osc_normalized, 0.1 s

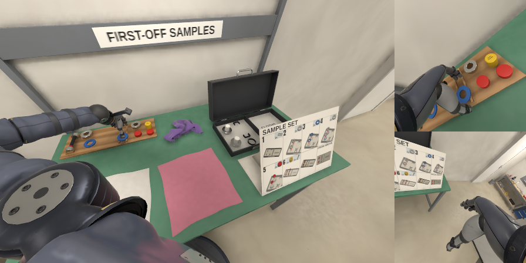R 386 -472 1225, 0 0 -100, 100 0 0, 96, tips 15 -12 123, 21 106 124, 4 106 125, -13 107 122, -28 104 102. L 353 660 935, 1 0 -100, -66 -75 -1, 78, tips 15 -1 124, 24 -93 125, 7 -94 125, -10 -40 66, -21 -40 59. Base. Head 32 46. Camera 119 42 1459, 59 36 -72, 52 -85 0

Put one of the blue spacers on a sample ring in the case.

[0.000, 0.000, 0.000, 0.000, 0.000, 0.000, -1.00, 0.000, 0.000, 0.000, 0.000, 0.000, 0.000, 0.000, 0.000, 0.000, 0.000, 0.000, 0.000, 0.000, 0.000, 0.000, -0.022, 0.036, -0.092, 0.003, -0.005, 0.026, -0.63, 0.000, 0.000, 0.000, 0.000, 0.000, 0.000, 0.000, 0.000, 0.000, 0.000, 0.000, 0.000, 0.000, 0.000, 0.000, 0.000, 0.000, 0.000, 0.000, 0.000]
